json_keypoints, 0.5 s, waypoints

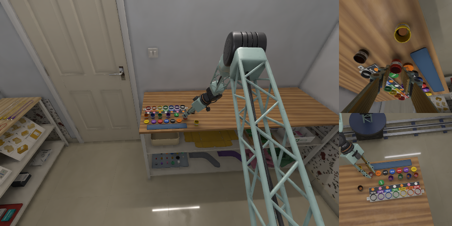R 1050 0 67, 38 44 -81, -77 64 0, 37. Camera 65 204 870, 78 -5 -62, -6 -100 0
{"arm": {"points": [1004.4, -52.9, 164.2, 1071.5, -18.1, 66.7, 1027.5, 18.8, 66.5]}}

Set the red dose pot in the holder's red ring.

{"arm": {"points": [1062.1, 23.9, 201.0, 1115.7, 63.0, 97.5, 1075.2, 97.1, 103.1]}}
